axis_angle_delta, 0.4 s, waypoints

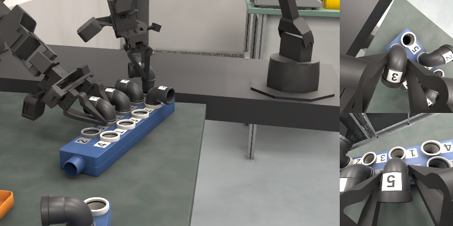R 468 105 47, 4 78 -63, 100 -5 0, 43. L 289 134 93, -11 21 -97, 92 39 -1, 30. Camera 1301 391 377, -92 -18 -34, -20 98 2

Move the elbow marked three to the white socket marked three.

right position: 0.0 0.0 0.0; gripper: 4.3
left position: 0.2 0.1 1.9; rotation: -0.08 -0.20 0.98 5.3; gripper: 2.0
